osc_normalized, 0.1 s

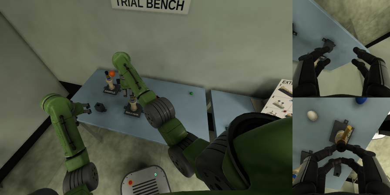R 587 -26 1023, 0 -1 -100, -99 13 0, 18, tips 19 -16 145, 18 18 145, -18 4 139, -18 -4 139. L 535 276 999, 42 7 -91, -17 99 0, 59, tips 18 38 147, 18 -37 147, -18 -38 147, -18 38 146. Base. Head -15 52. Camera 107 -18 1579, 59 -16 -79, -26 -97 0

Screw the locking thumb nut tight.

[0.022, -0.015, -0.001, -0.006, -0.003, -0.352, 0.95, 0.000, 0.000, 0.000, 0.000, 0.000, 0.000, 0.000, 0.000, 0.000, 0.000, 0.000, 0.000, 0.000, 0.000, 0.000, 0.000, 0.000, 0.000, 0.06, 0.000, 0.000, 0.000, 0.000, 0.000, 0.000, 0.000, 0.000, 0.000, 0.000, 0.000, 0.000, 0.000, 0.000, 0.000, 0.000, 0.000]
